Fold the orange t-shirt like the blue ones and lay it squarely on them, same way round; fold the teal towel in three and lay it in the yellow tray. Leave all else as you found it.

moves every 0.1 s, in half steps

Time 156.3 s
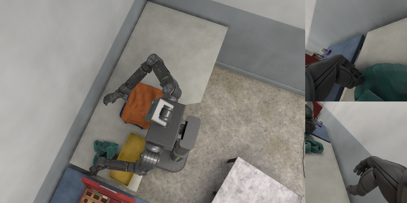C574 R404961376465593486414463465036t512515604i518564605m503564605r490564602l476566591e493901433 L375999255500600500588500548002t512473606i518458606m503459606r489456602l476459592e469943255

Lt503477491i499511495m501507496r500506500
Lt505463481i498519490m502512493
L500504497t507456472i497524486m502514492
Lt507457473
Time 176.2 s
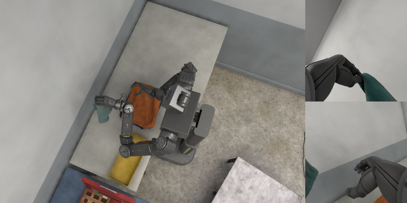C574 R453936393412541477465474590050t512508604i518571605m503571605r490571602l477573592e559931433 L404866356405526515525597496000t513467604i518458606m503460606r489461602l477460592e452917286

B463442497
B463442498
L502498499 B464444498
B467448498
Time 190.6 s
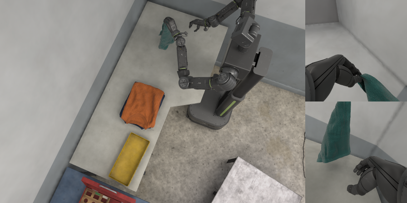C574 R569953533466593487423480561036t512515605i518564605m503564605r490564602l477566592e664886554 L516895517453535581517594469000t513467604i518458606m503460606r489461602l477460592e550921402

R504516520517484483500 L512552527496520498500
R502514514516486484500 L509552514496516498500
R499514511514488486500 L507552505496512498500
R499512508514488488500 L508554491495508497500
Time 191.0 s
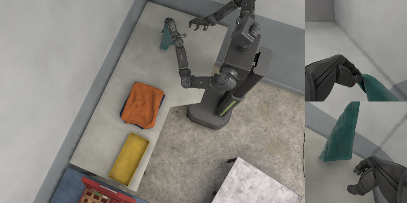C574 R569956536476597494417482552036t512515605i518564605m503564605r490564602l477566592e663887554 L518904521462538584515593465000t513467604i518458606m503460606r489461602l477460592e555924404

R498512507511490491500 L510554481495504497500
R498512507511490491500 L513556469495502497500
R498512504509490492500 L516558460495500497500
R498510504509490492500 L518560453493500498500
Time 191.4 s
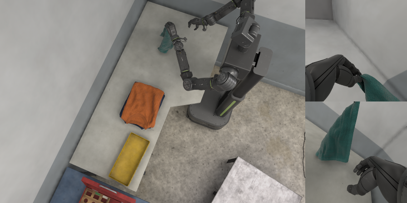C574 R569959538481598498413484546036t512515605i518564605m503564605r490564602l477566592e662889554 L520914518464541584516591462000t513467604i518458606m503460606r489461602l477460592e559929401

R498510504509490492500 L522560451493500498500e520528452
R498508504509490492500 L522558448493500498500e522526451
R495508504511490494500 L522558448495500497500e524526451
R496506501508492494500 L522556448495500497500e528524453
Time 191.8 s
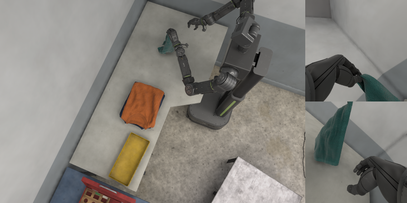C574 R569960539485599502410485541036t512515605i518564605m503564605r490564602l477566592e661890554 L523923511464545582517590459000t513467604i518458606m503460606r489461602l477460592e563933393

R494506499506492495500 L522554451495502497500e531522456
R494504499505494496500 L520552452493502498500e534520459
R496504498 L519550451493502498500e534520459
R495504497502498499500 L519550451493502498500e532518460
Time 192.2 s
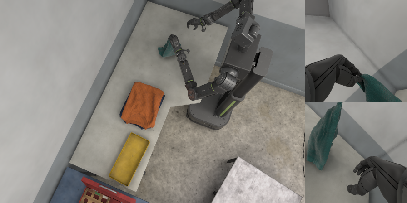C574 R568962540487599505408486536036t512515605i518564605m503564605r490564602l477566592e660892554 L526932503466548581519588456000t513467604i518458606m503460606r489461602l477460592e568937385

R493502495500498497500 L519548451492502496500e531516459
R493502495 L520548449e532514458
R493502495 L519546448493502498500e534514459
R492502494500498500500 L521546446493502498500
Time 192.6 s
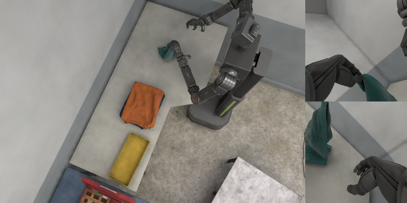C574 R566962539489599505407488535036t512515605i518564605m503564605r490564602l477566592e659893554 L529941494467552579520585452000t513467604i518458606m503460606r489461602l477460592e573940378

R492502494 L521546446492502496500
R491500492499496498500 L519546445
R491500492 L519542448495500497500
L515532462496500498500
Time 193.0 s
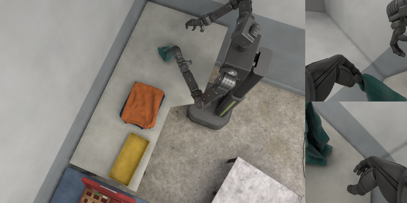C574 R565963538489599504407488534036t512515605i518564605m503564605r490564602l477566592e658895553 L532949486469556577521583449000t513467604i518458606m503460606r489461602l477460592e580942372

hold
hold
hold
L500498497
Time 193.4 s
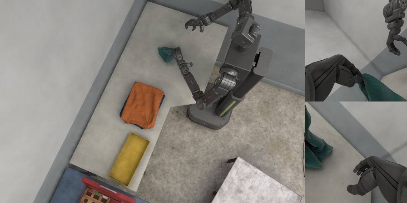C574 R564963538489599504407489534036t512515605i518564605m503564605r490564602l477566592e657895553 L533951483469557576521582447000t513467604i518458606m503460606r489461602l477460592e583942370

hold
L502500493
R498500494 L508514478497502500500
R494502492500498500500 L513528463496502498500
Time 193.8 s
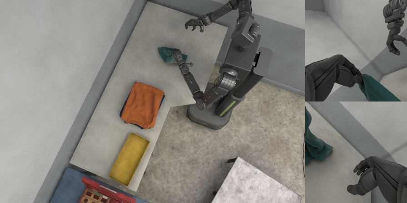C574 R564963538489599504407489534036t512515605i518564605m503564605r490564602l477566592e657895553 L533952482469557576521582447000t513467604i518458606m503460606r489461602l477460592e583942369

R491502492 L517538449495502497500
R490502491 L519542445495500497500
R490502491500498497500 L521544444493502498500
R488502489 L521544444492502496500
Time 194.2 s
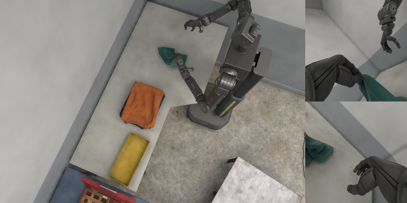C574 R562964537490599504406489533036t512515605i518564605m503564605r490564602l477566592e656897553 L536958474471560575522580444000t513467604i518458606m503460606r489461602l477460592e590943364

R487502490 L521542444492502496500
R485502492500498500500 L521542444492502496500
R484502490500498500500 L521542444493504498500
R485502489 L521542444493504498500
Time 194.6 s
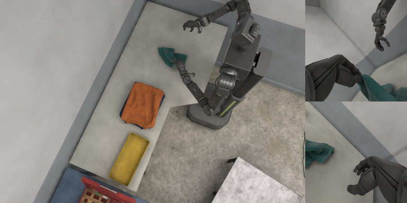C574 R560964536491599503406490532036t512515605i518564605m503564605r490564602l477566592e654899552 L540966465473564572522577440000t513467604i518458606m503460606r489461602l477460592e596942359

R483502486500498500500 L521540444493504498500
R480502485500498500500 L522540442492504496500
R478502487 L522540442492504496500
R478502487500498500500 L522540442492504496500
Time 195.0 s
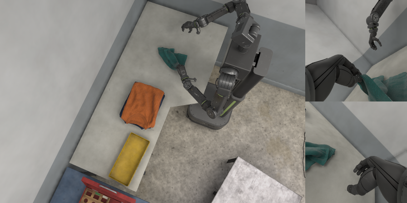C574 R557965534491600503405490531036t512515605i518564605m503564605r490564602l477566592e651902551 L543972456475567570522574437000t513467604i518458606m503460606r489461602l477460592e601940354

R477502485500498500500 L522540442493504498500
R476502484 L521538441492504499500
R476502484500498500500 L521538441492504499500
R476502484 L521538441492504496500
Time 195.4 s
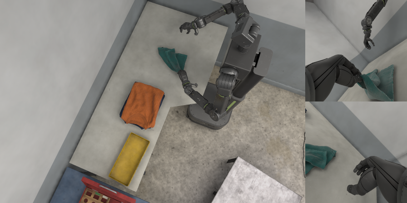C574 R553966532491600503405490530036t512515605i518564605m503564605r490564602l477566592e647905550 L547979447478570567522571433000t513467604i518458606m503460606r489461602l477460592e605938349

R475502482499498498500e472512495 L521536444492504496500
R477502482 L519534448493504498500
R480502485 L518528456493504498500
R485500489 L513520466
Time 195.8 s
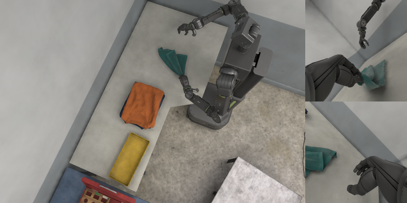C574 R549966529492600502405491529036t512515605i518564605m503564605r490564602l477566592e643907549 L550985438480573565521568430000t513467604i518458606m503460606r489461602l477460592e608936346

L509512480
hold
hold
hold
hold
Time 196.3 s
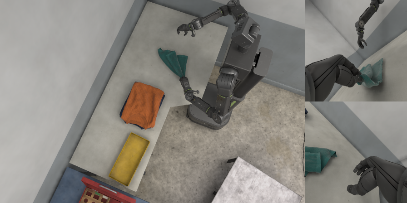C574 R547966529492600502405491529036t512515605i518564605m503564605r490564602l477566592e642908549 L551986436481574564521567429000t513467604i518458606m503460606r489461602l477460592e609936345

hold
hold
R503498500
L500500500
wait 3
R504502489502496499500
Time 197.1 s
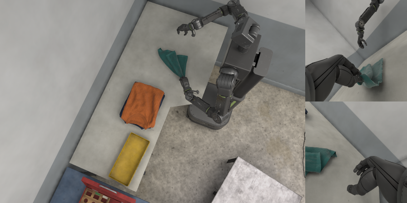C574 R548966529492600502405491529036t512515605i518564605m503564605r490564602l477566592e642908549 L551987436481574564521567429000t513467604i518458606m503460606r489461602l477460592e608936345

R508506478502494499500
R515512462502488499500
R519518451500486497500
R521524441500482497500
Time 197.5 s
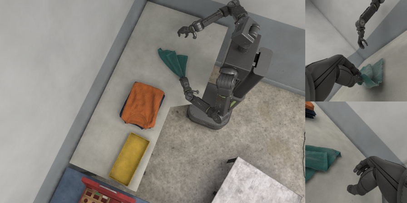C574 R549968524492600502403492524036t512515605i518564605m503564605r490564602l477566592e643909548 L551987436481574564521567429000t513467604i518458606m503460606r489461602l477460592e608936345

R521528438500482497500
R520530437499480496500
R520532439499480496500
R518534441499480496500
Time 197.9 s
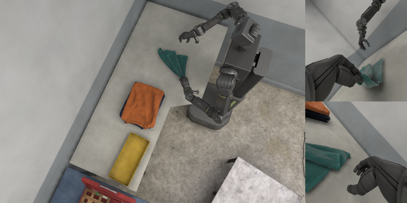C574 R553974513495600502401495512036t512515605i518564605m503564605r490564602l477566592e642912546 L551987436481574564521567429000t513467604i518458606m503460606r489461602l477460592e608936345

R518538443499480498500
R516538445499480498500
R515540446500480497500
R515542449499482496500
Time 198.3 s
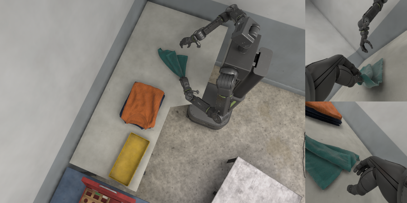C574 R555979505496600501400496502036t512515605i518564605m503564605r490564602l477566592e642916543 L551987436481574564521567429000t513467604i518458606m503460606r489461602l477460592e608936345

R513544450499484496500
R512548451499484496500
R510550453500484497500
R511554457500486497500e484524477
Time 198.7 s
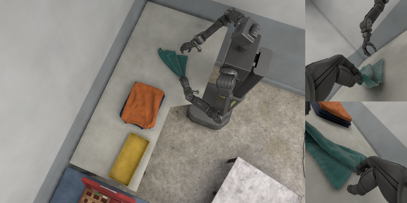C574 R557988496498600500400498492036t512515605i518564605m503564605r490564602l477566592e640920540 L551987436481574564521567429000t513467604i518458606m503460606r489461602l477460592e608936345

R509552461500486497500
R507546468500490497500
R505534475500492497500
R504522486
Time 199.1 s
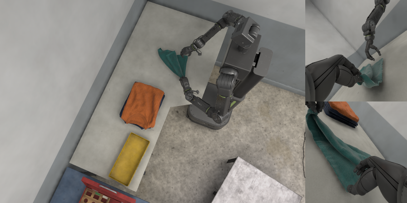C574 R558996491500600500401500486036t512515605i518564605m503564605r490564602l477566592e638924536 L551987436481574564521567429000t513467604i518458606m503460606r489461602l477460592e608936345

hold
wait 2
R502498499
hold
R500504497
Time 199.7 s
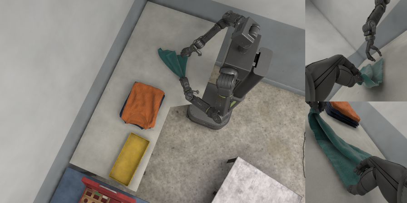C574 R558997491500600500401500485036t512515605i518564605m503564605r490564602l477566592e638924536 L551987436481574564521567429000t513467604i518458606m503460606r489461602l477460592e608936345

R500516497
R500526497
R500532497
R500528497
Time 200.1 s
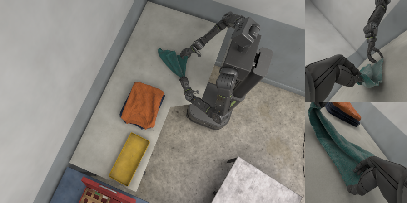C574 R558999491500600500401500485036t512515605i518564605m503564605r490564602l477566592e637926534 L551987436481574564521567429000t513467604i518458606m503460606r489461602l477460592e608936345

hold
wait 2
R500500500
hold
hold
